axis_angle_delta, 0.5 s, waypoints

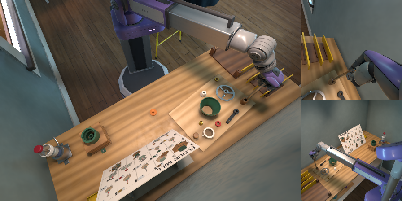R 751 480 206, 0 0 -100, 63 78 0, 0, tips 15 39 122, 17 61 122, 7 33 75, -8 28 66, -17 31 57. Base. Camera 980 -56 843, -42 4 -91, 25 97 -8

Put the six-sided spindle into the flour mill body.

position: -0.1 -8.4 5.3; rotation: -0.01 0.00 -1.00 6.6; gripper: 0.0; thumb: 0.1 1.6 -0.7; index: 0.2 -1.6 -0.5; middle: 0.0 -0.1 -0.4; ring: 0.0 0.0 -0.3; little: 0.0 0.0 0.0
base: 0.0 0.0 0.0
